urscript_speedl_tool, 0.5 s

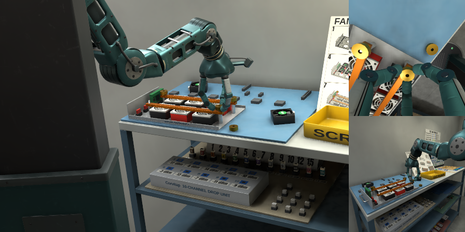R 80 493 1385, -1 100 0, -53 -1 -85, 22, tips 0 -18 153, 18 10 153, -17 10 153. Base. Camera 1444, -4 35 94, 99 11 0

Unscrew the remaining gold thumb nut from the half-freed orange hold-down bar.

speedl(in_tool([0.001, 0.001, 0.001, -0.01, 0.00, -1.76]), a=5)
rq_move(246)
set_thumb([0.000, 0.015, -0.012])
set_index([-0.021, -0.012, -0.014])
set_middle([0.028, -0.018, -0.015])
set_base([0.000, 0.000, 0.000])
